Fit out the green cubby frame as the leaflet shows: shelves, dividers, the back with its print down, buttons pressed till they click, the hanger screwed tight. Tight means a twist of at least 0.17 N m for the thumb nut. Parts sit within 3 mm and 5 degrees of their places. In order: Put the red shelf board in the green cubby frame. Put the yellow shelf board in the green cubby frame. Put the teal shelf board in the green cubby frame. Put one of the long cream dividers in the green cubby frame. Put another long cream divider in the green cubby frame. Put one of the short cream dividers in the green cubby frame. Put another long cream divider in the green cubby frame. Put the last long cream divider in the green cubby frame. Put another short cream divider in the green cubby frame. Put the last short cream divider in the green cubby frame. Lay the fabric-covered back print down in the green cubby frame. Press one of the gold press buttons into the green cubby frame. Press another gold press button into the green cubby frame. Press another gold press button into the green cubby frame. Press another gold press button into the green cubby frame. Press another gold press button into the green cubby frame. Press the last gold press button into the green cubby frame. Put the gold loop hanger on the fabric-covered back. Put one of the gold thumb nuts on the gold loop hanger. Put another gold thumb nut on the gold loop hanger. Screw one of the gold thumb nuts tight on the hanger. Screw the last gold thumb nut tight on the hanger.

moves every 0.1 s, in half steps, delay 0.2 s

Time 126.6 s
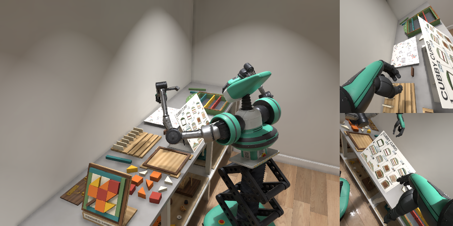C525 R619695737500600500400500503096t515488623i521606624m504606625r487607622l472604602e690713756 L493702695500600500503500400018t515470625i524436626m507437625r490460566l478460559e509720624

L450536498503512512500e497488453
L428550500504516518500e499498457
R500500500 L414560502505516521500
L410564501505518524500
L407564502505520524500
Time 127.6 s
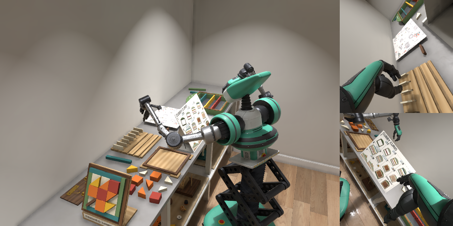C525 R619695737500600500400500503096t515488623i521606624m504606625r487607622l472604602e690713756 L457727696472596509478503403018t515470625i524436626m507437625r490460566l478460559e510722615

L410564501506520526500
L416566501506520526500
L430568501505516521500
L449566502503510512500
L472552502
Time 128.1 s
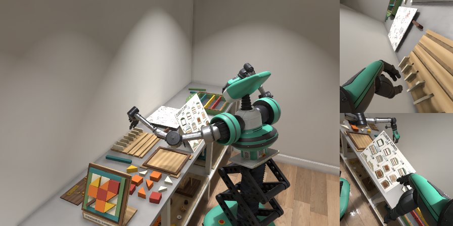C525 R619695737500600500400500503096t515488623i521606624m504606625r487607622l472604602e690713756 L434743696455587520461501408018t515470625i524436626m507437625r490460566l478460559e510723622

L489536502
L497518500
L500506500
hold
hold
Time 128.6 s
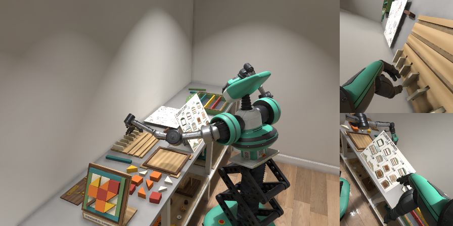C525 R619695737500600500400500503096t515488623i521606624m504606625r487607622l472604602e690713756 L428754696453585522458500409018t515470625i524436626m507437625r490460566l478460559e510724627

hold
L501508498
L501518498
L501530498
R500500500 L502536501
L502538501
L502532501
